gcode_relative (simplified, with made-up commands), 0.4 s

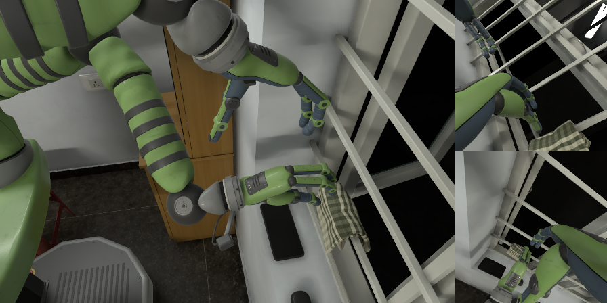R 695 -134 1280, 0 0 -100, 100 0 0, 118, tips 15 -28 141, 23 110 144, 6 110 144. L 816 -152 1101, 88 0 -47, -47 1 -88, 30, tips 15 -19 147, 23 -64 144, 6 -63 144. Camera 606 -461 1620, 8 65 -76, 99 -15 -3

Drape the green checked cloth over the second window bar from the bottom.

T2 G91 G1 X-45.9 Y0.3 Z-9.0 A0.0 B0.0 C0.0 S58.0
T2 M100 (thumb) 0.0 8.4 -1.0
T2 M100 (index) 0.0 -7.8 0.0
T2 M100 (middle) 0.0 -8.5 0.0
